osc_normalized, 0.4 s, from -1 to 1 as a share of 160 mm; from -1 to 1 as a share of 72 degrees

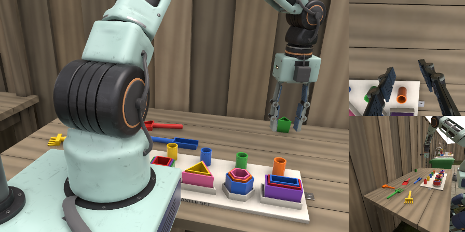R 452 -311 868, -1 1 -100, 28 -96 -1, 53. Base. Camera -356 -208 1202, 89 23 -39, 26 -97 1

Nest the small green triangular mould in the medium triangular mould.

[0.614, -0.040, 0.002, -0.004, 0.003, 0.116, 0.23, 0.000, 0.000, 0.000]
